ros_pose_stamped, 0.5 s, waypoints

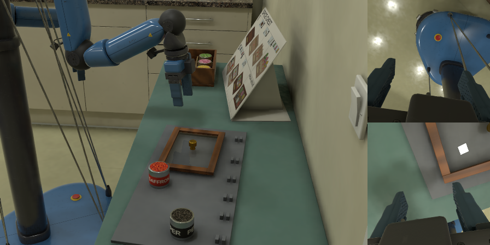R 346 -444 965, 11 -8 -99, -70 -71 -2, 68. L 165 216 827, 0 0 -100, 0 -100 0, 94. Base. Camera -162 -1616 1542, 35 81 -46, 92 -40 1
right_pose: {position: {x: 0.3459, y: -0.4443, z: 0.9648}, orientation: {x: 0.923, y: -0.379, z: 0.068, w: 0.015}}
right_gripper: {position: 0.0676}
left_pose: {position: {x: 0.1649, y: 0.2156, z: 0.8271}, orientation: {x: 1.000, y: 0.000, z: 0.000, w: 0.001}}
left_gripper: {position: 0.0940}
base: {forward: 0.0000, left: 0.0000, turn_left: 0.000}

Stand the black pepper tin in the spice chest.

right_pose: {position: {x: 0.2581, y: -0.6256, z: 0.9657}, orientation: {x: 0.899, y: -0.437, z: 0.031, w: 0.024}}
left_pose: {position: {x: 0.1651, y: 0.2157, z: 0.8270}, orientation: {x: 1.000, y: 0.000, z: 0.000, w: 0.000}}
